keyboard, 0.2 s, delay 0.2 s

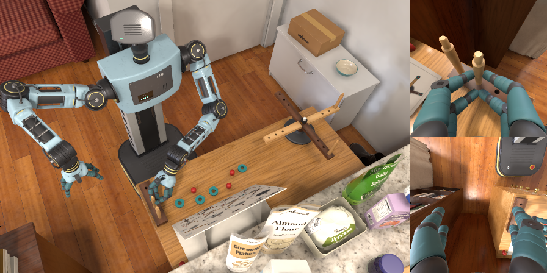R -443 1157 532, 0 100 0, 83 0 56, 112, tips 19 -66 131, 19 66 131, -19 66 131, -19 -66 131. L -180 1327 537, -41 70 -59, -82 -1 57, 11, tips 19 13 130, 19 -14 130, -19 -7 128, -19 7 128. Base. Camera 2087, 2 84 54, 100 -2 0

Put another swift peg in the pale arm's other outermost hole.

L> d2 r14 w2 x11 thumb 0 -1 -1 middle 0 1 0 ring 0 -1 0
